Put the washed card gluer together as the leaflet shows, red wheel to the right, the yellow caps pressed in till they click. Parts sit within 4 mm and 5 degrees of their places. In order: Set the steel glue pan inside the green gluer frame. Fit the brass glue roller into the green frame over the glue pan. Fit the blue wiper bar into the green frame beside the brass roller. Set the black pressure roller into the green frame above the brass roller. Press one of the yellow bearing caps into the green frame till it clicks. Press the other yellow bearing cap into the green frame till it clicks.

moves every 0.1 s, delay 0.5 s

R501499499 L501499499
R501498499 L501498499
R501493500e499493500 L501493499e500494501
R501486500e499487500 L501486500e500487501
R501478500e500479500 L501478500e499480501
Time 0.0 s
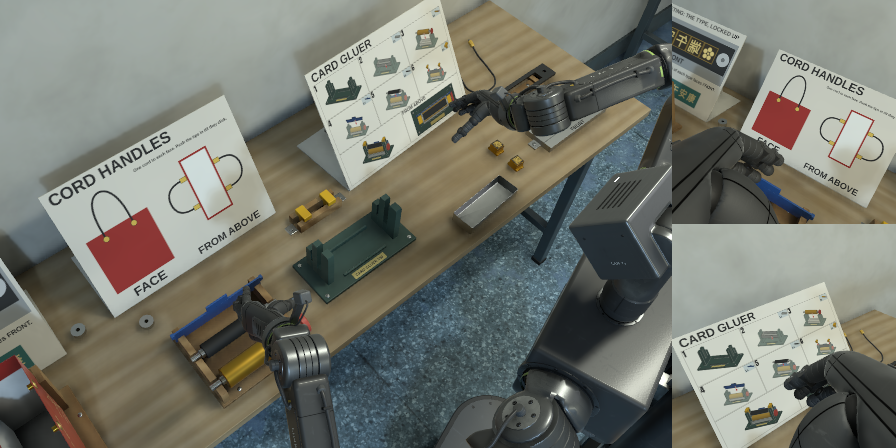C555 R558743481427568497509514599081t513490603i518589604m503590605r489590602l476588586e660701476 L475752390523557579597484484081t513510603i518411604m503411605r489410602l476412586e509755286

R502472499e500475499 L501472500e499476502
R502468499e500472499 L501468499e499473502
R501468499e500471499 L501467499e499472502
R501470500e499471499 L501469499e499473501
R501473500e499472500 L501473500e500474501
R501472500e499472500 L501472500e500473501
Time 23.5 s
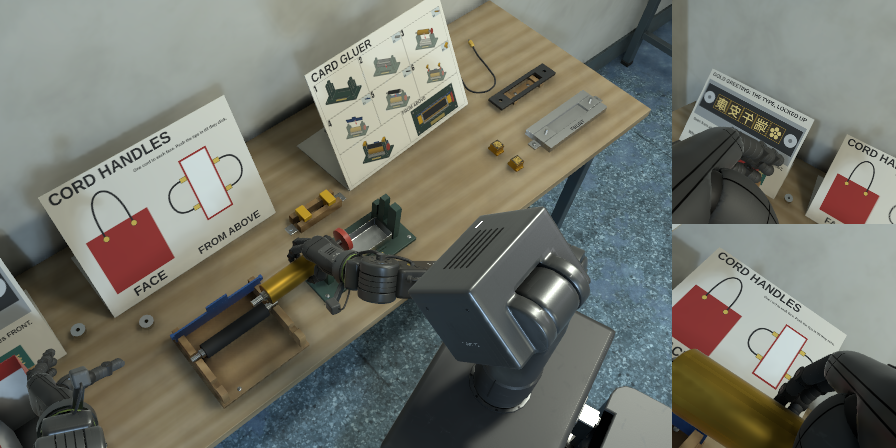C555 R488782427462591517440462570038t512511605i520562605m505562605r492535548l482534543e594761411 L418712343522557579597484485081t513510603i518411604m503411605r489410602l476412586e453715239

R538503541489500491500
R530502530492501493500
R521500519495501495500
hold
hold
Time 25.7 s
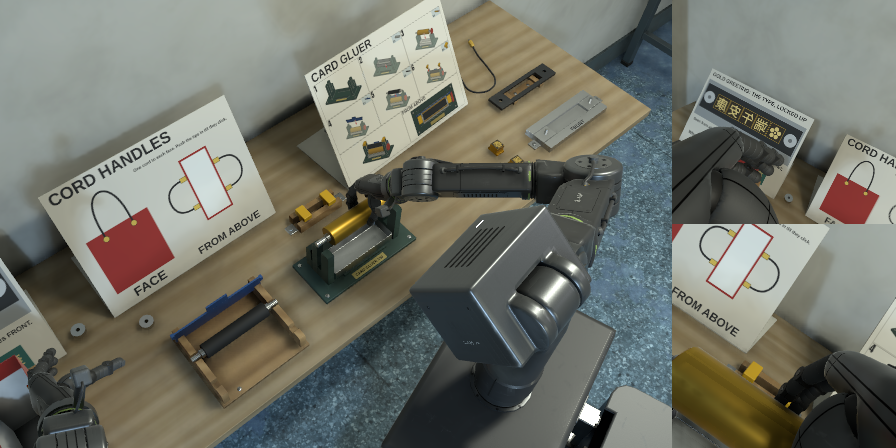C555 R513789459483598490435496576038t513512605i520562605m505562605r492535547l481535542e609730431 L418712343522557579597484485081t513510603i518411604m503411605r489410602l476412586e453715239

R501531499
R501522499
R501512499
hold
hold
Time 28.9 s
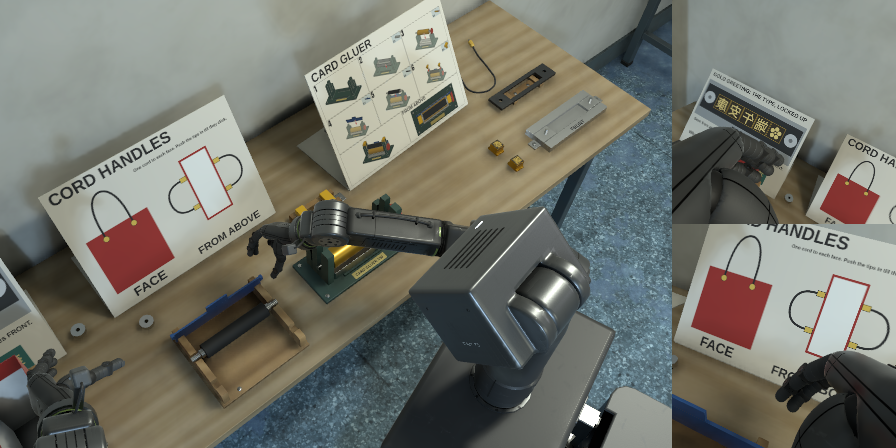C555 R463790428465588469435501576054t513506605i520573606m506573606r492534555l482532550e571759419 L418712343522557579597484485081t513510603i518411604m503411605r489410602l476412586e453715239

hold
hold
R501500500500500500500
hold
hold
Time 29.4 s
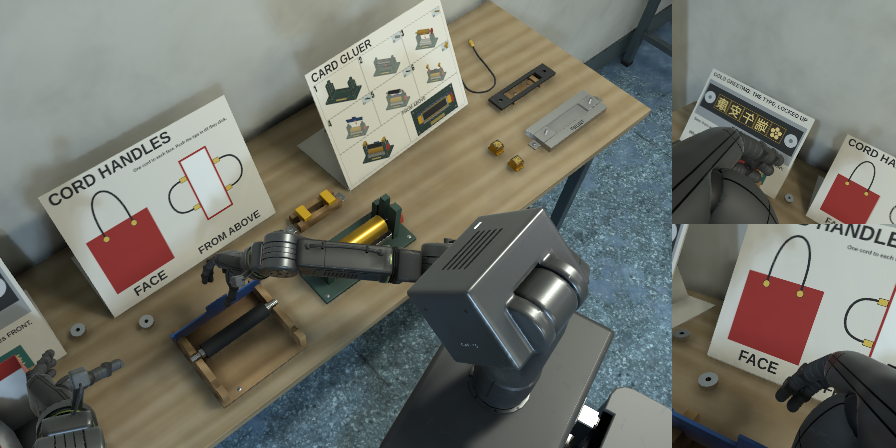C555 R442795416464588469436501577054t513506605i520573606m506573606r492534555l482532550e550763410 L417712342522557579597484485081t513510603i518411604m503411605r489410602l476412586e453715239

R502503501t500504500i500496500m500494500
R502507502t500510500i500491500m500489500
R503513502t500510500i500490500m500488500
R502516501t500510500i500489500m500489500
R502518501t500510500i500494500m500494500
R502518500501500501500t500504500i500494500m500496500
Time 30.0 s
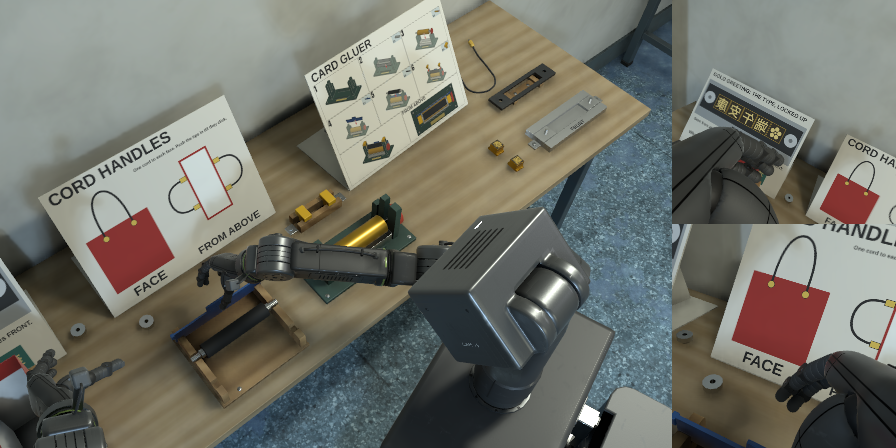C555 R441795415464588469436501577054t513506605i520573606m506573606r492534555l482532550e548763408 L418712342522557579597484485081t513510603i518411604m503411605r489410602l476412586e453715239

R502517500t500504500
R502515500t500506499i500494499m500496499
R501512500500500500500t500502500i500499500m500500499
R501510500m500501500
Ri500502500
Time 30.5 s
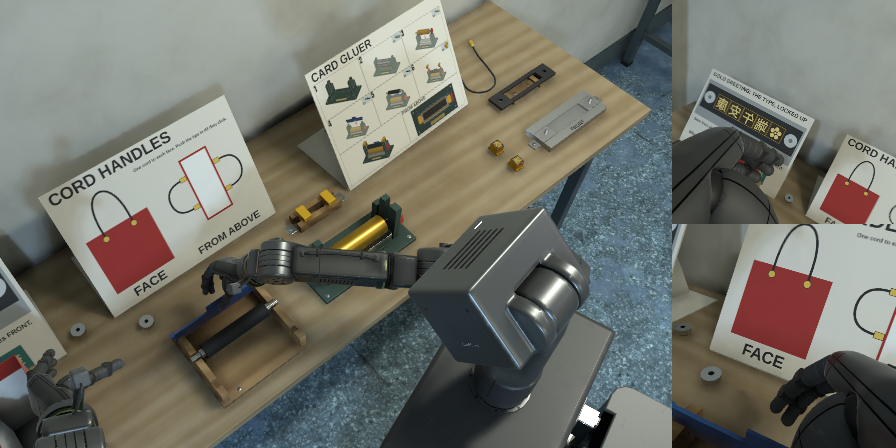C555 R441800415464588469436501577027t513519605i520559606m506557606r492534555l482532550e548763407 L418712342522557579597484485081t513510603i518411604m503411605r489410602l476412586e453715239

Rt500499500
hold
hold
hold
hold
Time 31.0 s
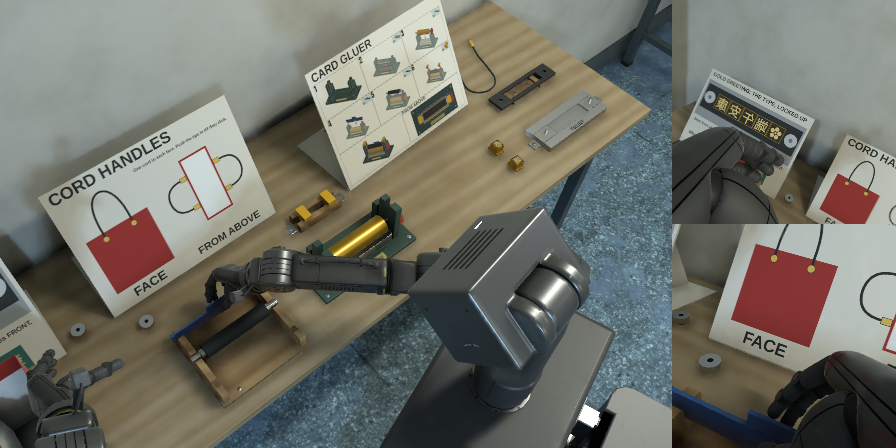C555 R441807416464588470436500577019t513524605i520555606m506555605r492534555l482532550e548764406 L418712342522557579597484485081t513510603i518411604m503411605r489410602l476412586e453715239

R501499501
R502499502
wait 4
Rt500506500i500495500m500495500
hold
Rt500506500i500494500m500494500
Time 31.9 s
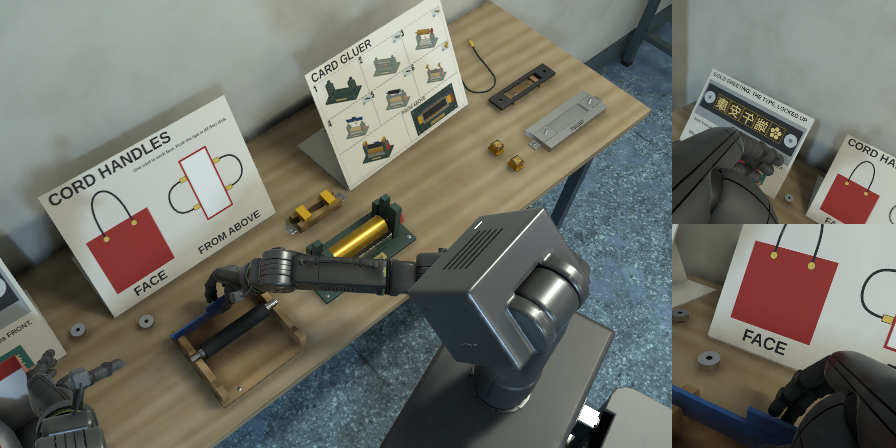C555 R441807416464588470436500577020t513523605i520556605m506556605r492534555l482532550e548764406 L417712342522557579597484485081t513510603i518411604m503411605r489410602l476412586e453715239

Rt500506500i500494500m500494500
Rt500505500i500494500m500494500
Rt500506500i500494500m500494500
Rt500503499i500497499m500499499
Rt500507497i499497498m499497498r500500499
Rt501513495i498496498m499495497r500500498l500500498
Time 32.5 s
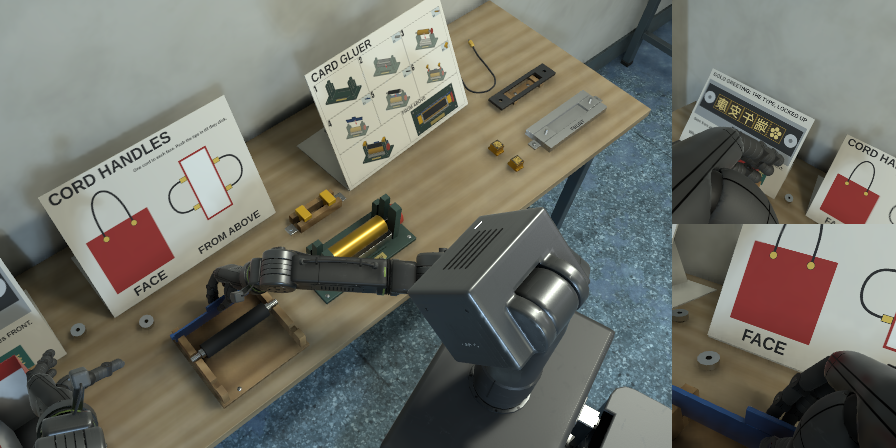C555 R442807416464588470436500577008t513529605i520550606m506550606r492534555l482532550e548764406 L418712342522557579597484485081t513510603i518411604m503411605r489410602l476412586e453715239

Rt502514495i498495498m499494497r500500497l501500498
R501498500t502513495i499494498
R501497500i499493497m500493497r500500498l501501498
R501492500r500500498
R501484500t501513495r500500498l500500498
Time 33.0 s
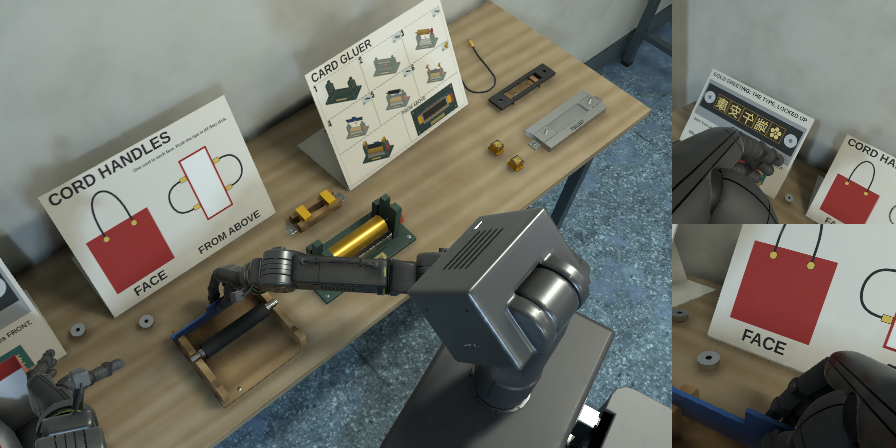C555 R442807416464588470436500577000t513533604i520546605m505546605r492534554l482533549e548764406 L417712342522557579597484485081t513510603i518411604m503411605r489410602l476412586e453715239

R506473504
R514463511r500500498l500500498
R527462522
R540468533e536489530
R551478541r499501498l500501499e546486533
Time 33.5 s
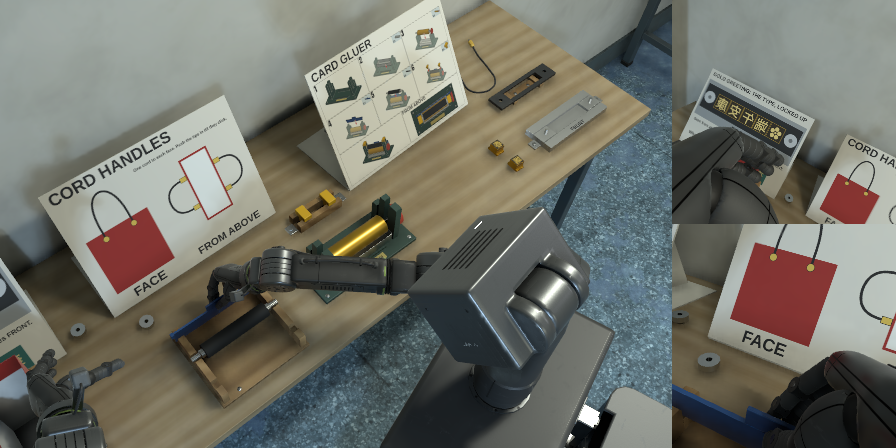C555 R441806416464588470436500577000t513533604i520545605m506545605r492534551l483533546e548764406 L418712342522557579597484485081t513510603i518411604m503411605r489410602l476412586e453715239

R557485545
R559490546
R560494546
R560497546
R560499545
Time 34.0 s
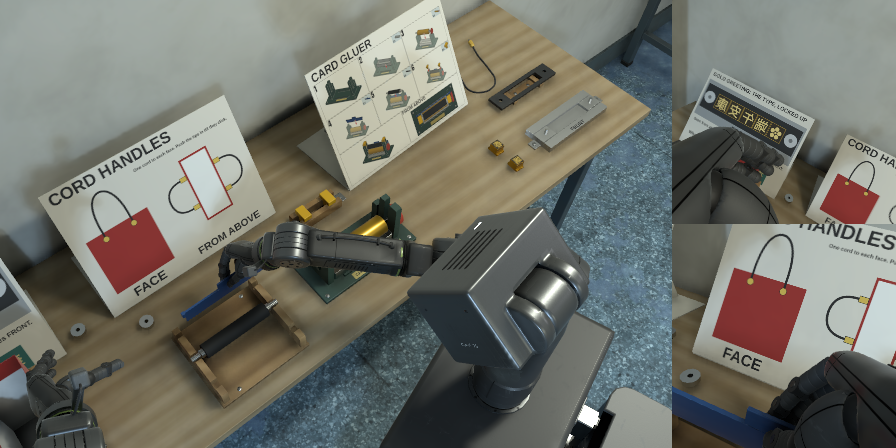C555 R450793423464588470436500577000t513533604i520545605m506546605r492533549l482533544e555762412 L417712342522557579597484484081t513510603i518411604m503411605r489410602l476412586e453715238

R561500545t502513495r500501499l500501499
R561500544
R560501541
R557503537
R549505529
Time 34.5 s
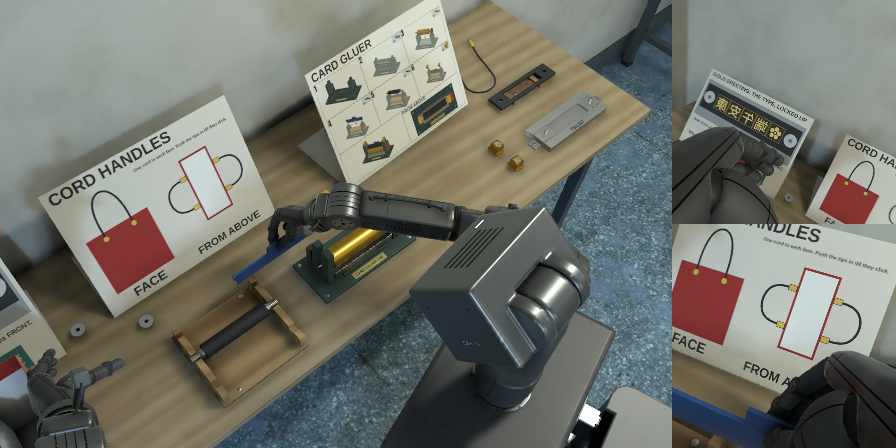C555 R474790442464588470436500577000t513533604i520545605m506546605r491534548l482534544e577755424 L418712343522557579597484485081t513510603i518411604m503411605r489410602l476412586e453715238

R538505520
R525504512
R514502506
hold
hold
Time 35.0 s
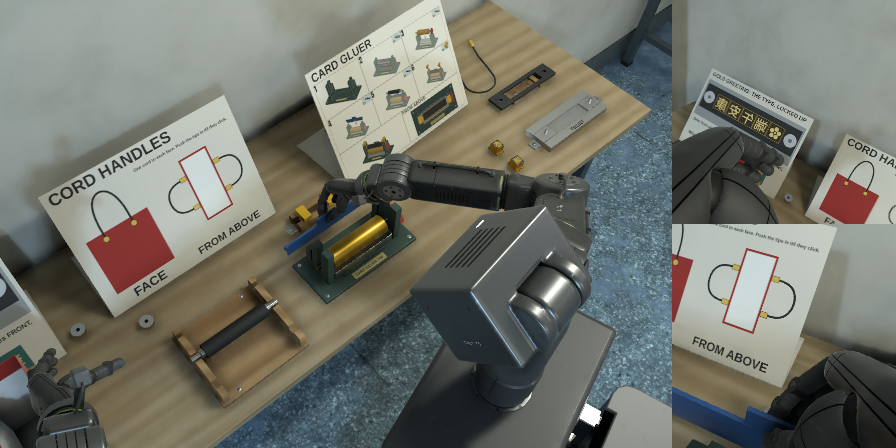C555 R498791459464588470436500577000t513534604i520545605m506546605r491535547l482535543e598741430 L418712343522557579597484485081t513510603i518411604m503411605r489410602l476412586e453715239

hold
Rm498493496r500501500
hold
hold
R500499498
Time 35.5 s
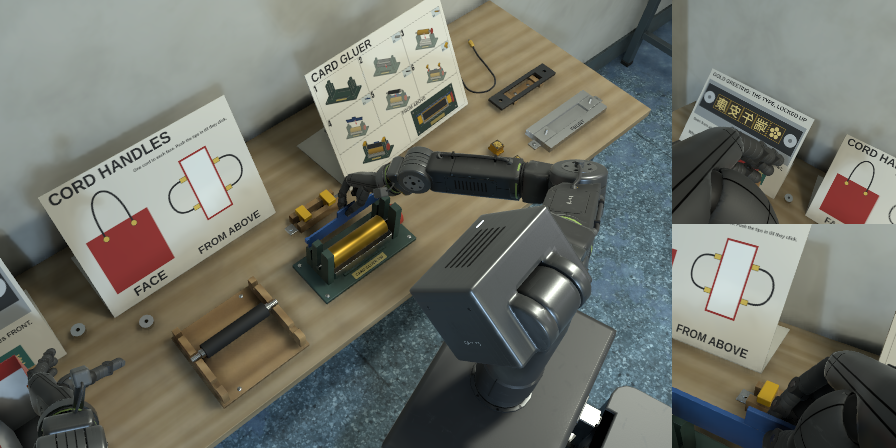C555 R506793464464588470436500577000t513534604i520545605m506546605r491535547l482535543e604734431 L418712343522557579597484485081t513510603i518411604m503411605r489410602l476412586e453715239

hold
hold
hold
R504502495501500500500
R506505491502500501500
R506510491
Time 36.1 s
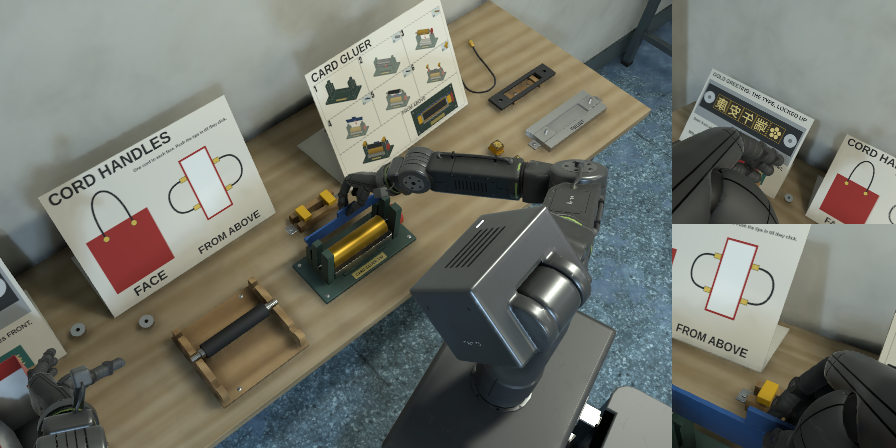C555 R506793464464588470436500577000t513533604i520545605m504545605r492536547l482535543e604734431 L418712343522557579597484485081t513510603i518411604m503411605r489410602l476412586e453715239

R505514494
R502518497
R501520499
R501519499
R501515499501500500500
